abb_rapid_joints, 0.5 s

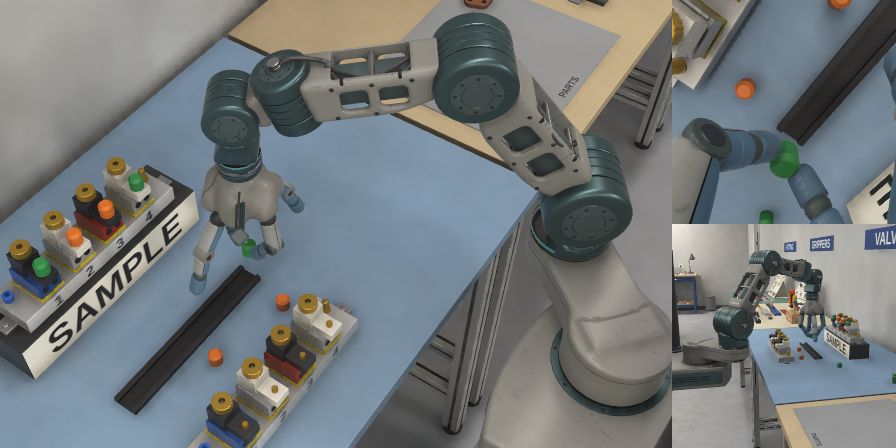R joints 40 -74 30 80 1 70 41, 557 143 119, 0 -1 -100, 99 -13 1, 15, tips 0 -17 157, 97 0 155, 0 18 157, -98 0 156. Torso joints 577. Base. Camera -19 742 1149, 37 -52 -77, -82 -57 0
MoveAbsJ [39.8,-74.3,30.5,79.8,1.2,69.7,40.6], vmax, fine, tool0;
g_MoveTo 15.3;
Set_thumb [0.0,-16.5,156.9];
Set_index [97.4,0.0,155.5];
Set_middle [0.0,17.8,156.9];
Set_ring [-97.7,0.0,156.1];
Set_torso [576.9];
Set_base [0.0,0.0,0.0];

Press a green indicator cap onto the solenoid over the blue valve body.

MoveAbsJ [34.5,-84.3,28.9,79.5,0.3,71.8,4.0], vmax, fine, tool0;
g_MoveTo 0.5;
Set_thumb [0.0,-7.8,152.9];
Set_index [97.5,0.0,155.4];
Set_middle [0.0,4.0,150.1];
Set_ring [-97.4,0.0,156.2];
